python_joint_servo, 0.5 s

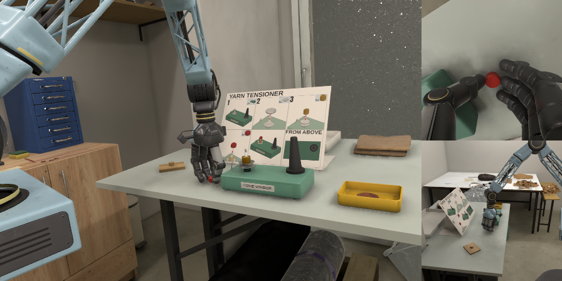R joints 12 40 31 109 -32 39 -36, 673 129 25, 1 0 -100, 27 96 0, 23, tips 0 -22 175, 30 20 177, 0 24 179, -30 20 177. Torso joints 497. Camera 43 -577 321, 66 73 -19, 72 -68 -10
arm.servo_j([0.206, 0.697, 0.537, 1.910, -0.557, 0.681, -0.630])
arm.gripper.move(0.023)
arm.move_thumb(0.000, -0.022, 0.175)
arm.move_index(0.030, 0.020, 0.177)
arm.move_middle(0.000, 0.024, 0.179)
arm.move_ring(-0.030, 0.020, 0.177)
torso.move(0.497)

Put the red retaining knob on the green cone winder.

arm.servo_j([0.215, 0.680, 0.549, 1.909, -0.543, 0.698, -0.640])
arm.gripper.move(0.008)
arm.move_thumb(0.000, -0.018, 0.174)
arm.move_index(0.030, 0.018, 0.177)
arm.move_middle(0.000, 0.017, 0.177)
arm.move_ring(-0.030, 0.018, 0.177)
